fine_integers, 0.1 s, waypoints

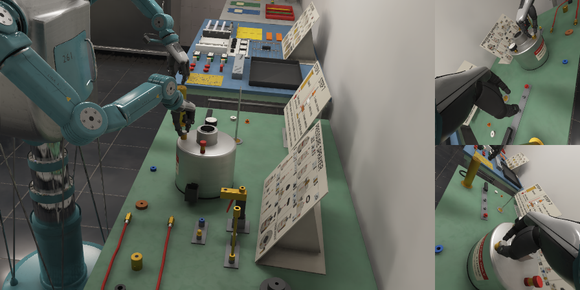R 428 119 193, 3 5 -100, 51 86 6, 7, tips 16 31 125, 16 62 126, 7 45 62. L 330 425 250, 0 0 -100, -87 50 0, 18, tips 15 -24 124, 15 -70 125, 6 -44 74. Base. Camera 723 -1173 868, -12 87 -48, 98 17 6
42817,11884,19350,8205,30157,858,698,1566,3142,12503,1588,6201,12645,665,4479,6227,33023,42486,24952,15712,-27190,-45,1839,1546,-2366,12418,1518,-7023,12513,620,-4387,7431,0,0,0

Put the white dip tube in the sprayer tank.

42866,11858,19379,8216,30158,850,1105,1566,2805,12502,1587,6518,12632,661,4484,6223,33003,42458,24959,15734,-27204,29,1802,1573,-2438,12421,1506,-7018,12509,613,-4397,7438,-8,40,2
